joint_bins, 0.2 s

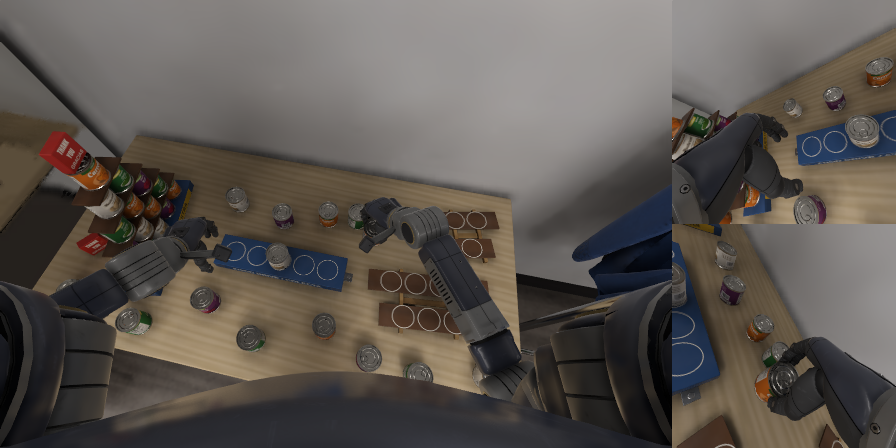R joints 92 11 -113 94 13 -53 -5, 435 -99 111, 0 -1 -100, 90 43 0, 49, tips 15 14 125, 24 79 126, 6 79 125, -10 41 57, -22 41 52. L joints 99 65 -135 122 7 -52 68, 345 282 189, 0 0 -100, -99 -14 0, 68, tips 15 -5 124, 24 -88 125, 7 -89 125, -10 -40 66, -22 -39 59. Torso joints 691. Base. Head 0 63. Camera 95 2 812, 45 0 -89, 0 -100 0

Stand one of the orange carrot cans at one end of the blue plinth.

122 133 105 136 87 122 200 91 128 128 128 128 128 128 128 128 128 128 128 128 128 129 127 135 166 126 121 151 179 112 182 128 128 128 128 128 128 128 128 128 128 128 128 128 128 128 127 128 128 128 128 128
